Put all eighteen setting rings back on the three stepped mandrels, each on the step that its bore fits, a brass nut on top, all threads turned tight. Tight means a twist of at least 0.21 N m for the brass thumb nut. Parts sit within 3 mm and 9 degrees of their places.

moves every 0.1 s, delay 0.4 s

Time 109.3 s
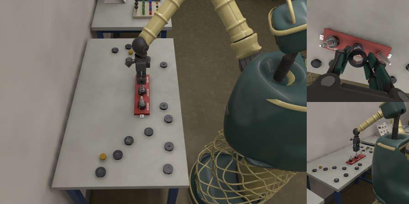C551 R487755503500600500499500600048e564630563

R501510499
R500510500
R500505500
R500501500
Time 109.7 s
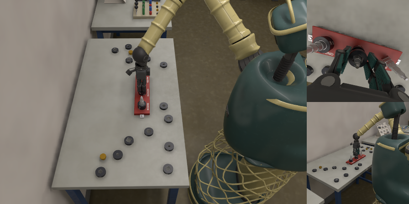C551 R487768503500600500499500600048e558634562

hold
hold
R500502500500500500518
hold
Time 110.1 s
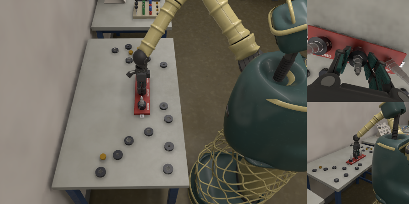C551 R487770503500600500499500600048e557635561

hold
hold
R501493499
R502483498e510495505
R504470495e517490506
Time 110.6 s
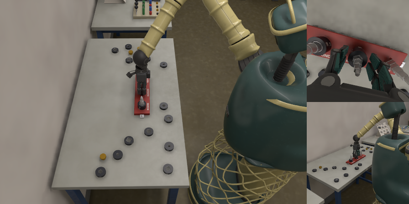C551 R487771503500600500499500600066e556635561

R508460491e522484503
R513456485e524480500
R518459480
R524470475500499499500
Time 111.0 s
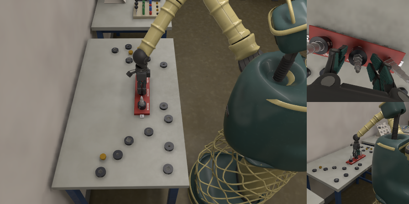C551 R488766503500600500499500600066e560632562

R529485468
R529496468e503487486
R523500474
R515500484
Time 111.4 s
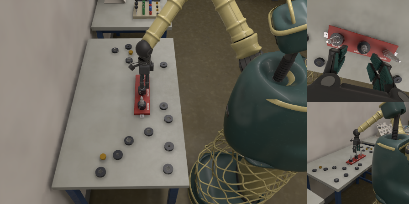C551 R494749496499600500499500600066e570623560

R507500493499499500500
hold
hold
hold
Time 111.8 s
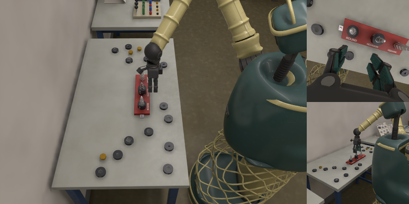C551 R505747484500600501499499600066e571618555

hold
hold
R499500499
hold
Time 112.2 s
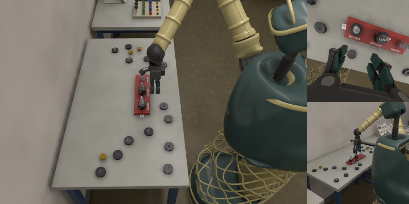C551 R506747483500600500498500600066e571619555

hold
hold
R506503492500503500500
R513507483500506500500
R519515474500508500500e489489473
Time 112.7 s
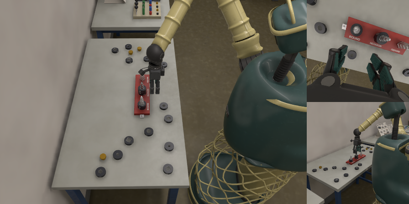C551 R505747483500600500498500600066e571619555

R524524468500509499500e481490464
R526529466500510499500e478490455
R526530466500510500500e478491449
R526531466499510500500
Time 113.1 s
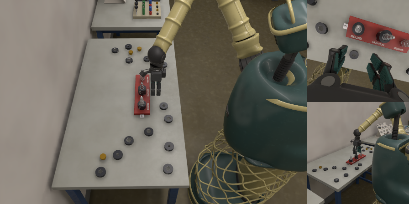C551 R509749478499600500504500600066e568615548

R524532469499509500500
R517530477499507500500
R511524486499505499500
R505513494499503499500e490504483
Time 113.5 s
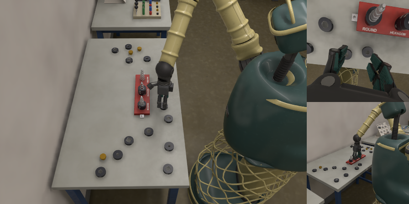C551 R520762464500600501519499598066e558611526

R502504499e496502496
Re499500501
Re500500501
Re500501501
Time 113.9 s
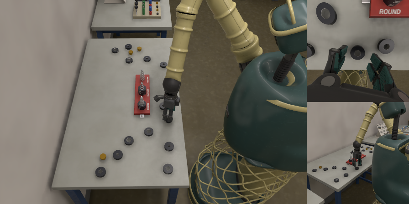C551 R526773456500600500528500596066e551611508

hold
R499501500
R498510501e493504492
R497518501e487508484
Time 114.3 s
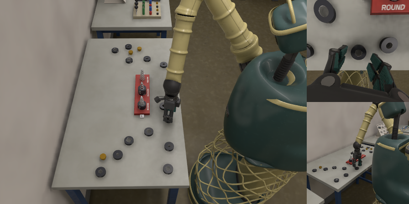C551 R526773456500600500529500596066e551611508

R497520501e486509481
R499517500e489507482
R501510500e494504488
Re499501495
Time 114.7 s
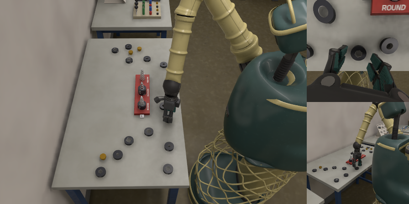C551 R526776456500600500528500596066e548613505

hold
hold
hold
hold
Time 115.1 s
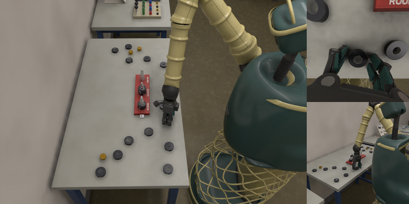C551 R525782456500600500528500596066e545615500

R500500500500500500460
R500500500500500500460
R500500500500500500460
R500501499500500500490
R498494501500500500490e503498511
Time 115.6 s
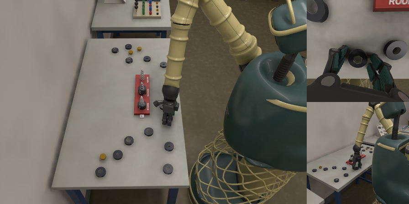C551 R525782457500600500528500596066e545615500

R495482505500499501490e510495528
R488472514500497501500e517495549
R480466525500495500500
R473466533500493500500
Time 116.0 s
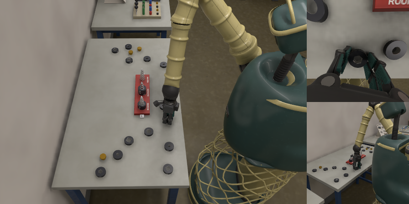C551 R525782457500600500529500596048e546615502

R470470537500493500500
R469473538501492500500e520511557
R468472538501492500500
R468473539501492500500
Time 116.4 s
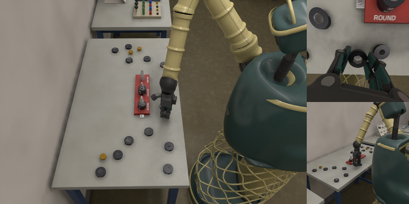C551 R519770464500600500523500597048e555614527

R468473539501492501500e519512538
R467476538501493501500
R466481540501493500500
R470492536501494500500
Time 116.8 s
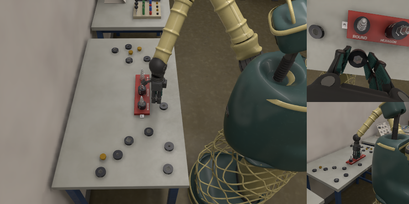C551 R506758481500600499511501599048e564619549

R477504527e497515514
R486508516e494511508
R493505506e496504502
Re499500499
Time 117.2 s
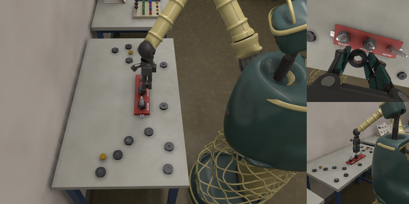C551 R492749497500600499500501600048e568625562

R501499499500499500500
hold
hold
R500511499500501500500
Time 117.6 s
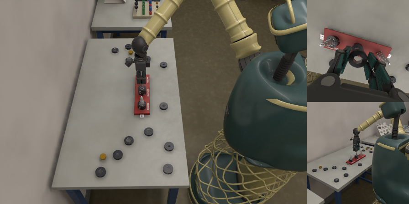C551 R487751504500600500499500600048e567629564

R500522498
R500528498500501500500
R500527499
R501521499e489507498
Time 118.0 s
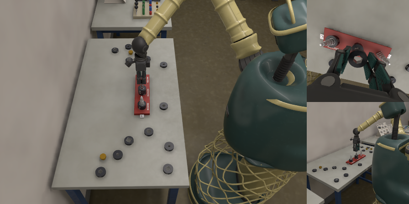C551 R487752504500600500498500600048e566629564

R501513499e493506500
R501509500e495504500
R500509500e496503499
Re498501499
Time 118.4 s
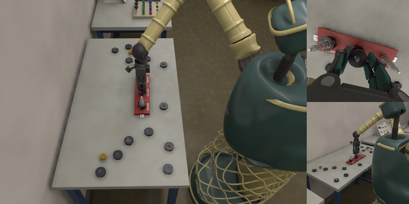C551 R487763503500600500499500600048e560632562

hold
hold
R500502499500500500518
hold
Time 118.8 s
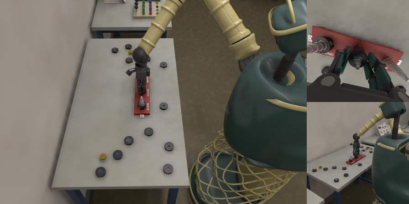C551 R487767503500600500499500600048e558634561

hold
R501500500
R501493500
R500481500
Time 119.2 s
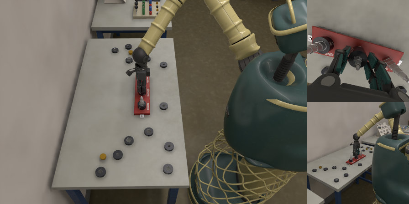C551 R487768503500600500499500600066e558634561

R498469496e514490502
R496461489e513488499
R492466477500501500500e502487488
R486481462500503500500e485490473
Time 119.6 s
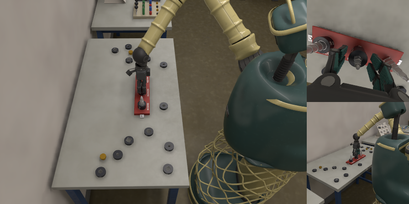C551 R487764503500600500499500600066e560632562

R482494451500504500500e472494463
R481501447500504499500e469497459
R481502448500505500500e469499458
R482505449500505500500e470502458
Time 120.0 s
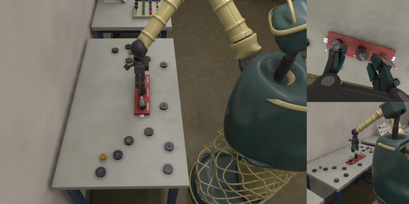C551 R483751494499600500501500600066e561627556

R481507449499505500500e471503457
R481509448499506500500e473506457
R481509448499506501500e474508457
R481509449500506501500e476509457
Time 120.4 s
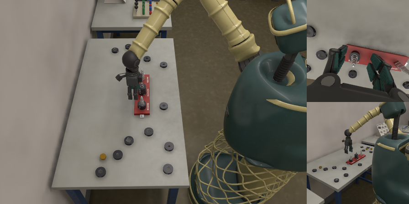C551 R475752472500600501508499600066e547626538

R482509450500507501500e477510457
R482510450499507500500
R481509449499507500500
R481509450499506501500e482515456
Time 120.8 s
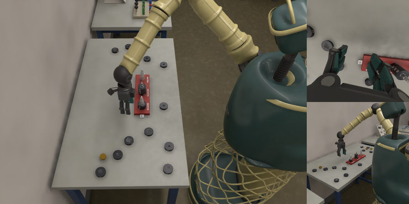C551 R467756450500600501517499599066e536629519

R481508449499506501500e484516458
R482509450500506501500e485518457
R481509450500506501500e486520457
R481509450499506501500e487522458
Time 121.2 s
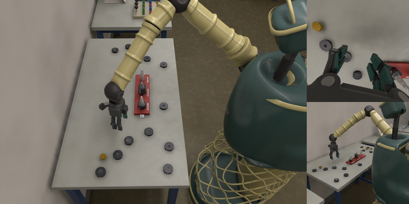C551 R458760428501600500527499596066e527635499

R481509450499506500500e488524457
R481509450500506501500e490526457
R482510450500505501500
R482511450500505501500
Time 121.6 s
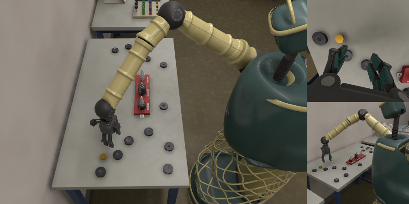C551 R450764406501600500536500593066e520644481

R484514459499504501500
R489518472499502501500
R493516486
R497508496500501501500
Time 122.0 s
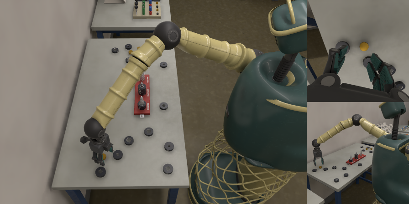C551 R442768385501600501543499590066e516657461

hold
hold
hold
hold
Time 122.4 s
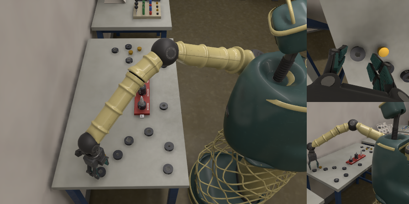C551 R439774376500600500545500589066e515665453

hold
R500499501
hold
hold
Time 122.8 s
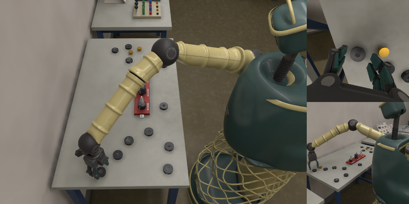C551 R439774376500600500545500589066e515664453

hold
R501510499e497507502
R502519499
R502521499
R501515499
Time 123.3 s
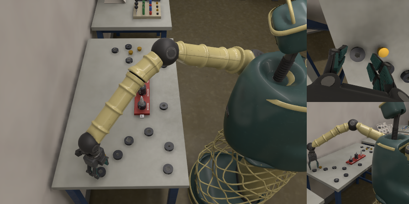C551 R439773377500600500545500589066e515664454

R500508500
hold
hold
hold
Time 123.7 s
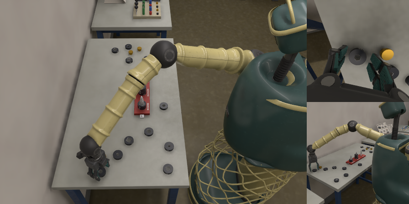C551 R439780376500600500545500589066e513669453

hold
hold
R501500500
hold
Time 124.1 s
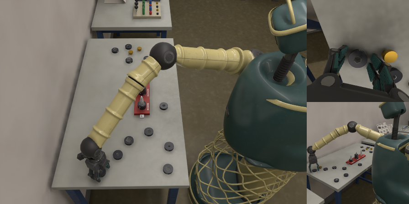C551 R439782376500600500545500589066e513669453

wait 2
R500499500500500500460
R500499500500500500460
R500500499500500500460
R500500500500500500460
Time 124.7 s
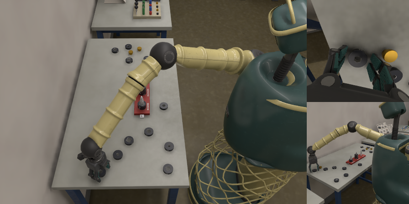C551 R439782376500600500545500589066e513669453

R501500500500500500490
R501500500500500500490
R501493502500500500490
R502482506
R506471516500499500500
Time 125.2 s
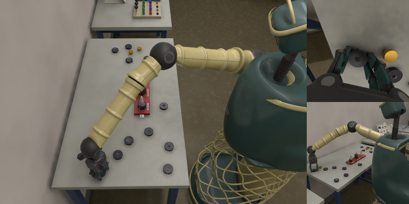C551 R439782376500600500545500589048e513669453

R512466531500497500500e507465532
R515468542500495500500e508462543
R517471547499495499500
R518474547500495499500
